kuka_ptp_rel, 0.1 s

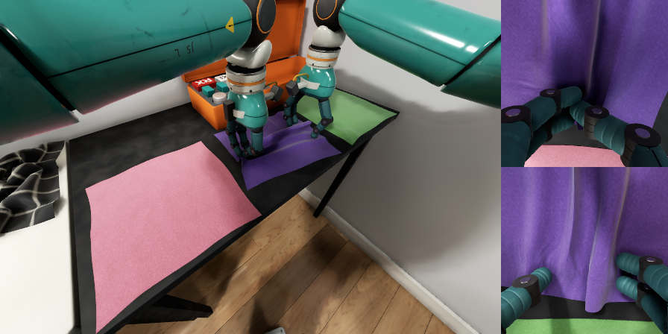R joints 41 35 -20 82 44 -102 6, 491 -290 17, -1 0 -100, 95 31 -1, 57, tips 0 -38 146, 12 36 146, -12 36 146. L joints 67 -3 -52 58 -135 93 -101, 440 -114 18, 1 0 -100, -96 -28 -1, 0, tips 0 -4 142, 12 -11 148, -12 -16 144. Torso joints 483. Base. Head -20 48. Camera 182 -27 277, 63 -23 -74, -34 -94 0

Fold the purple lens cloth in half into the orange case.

R: GRIP(64.7)
R: SET_middle({middle_x 0.0, middle_y 1.0, middle_z 0.4})
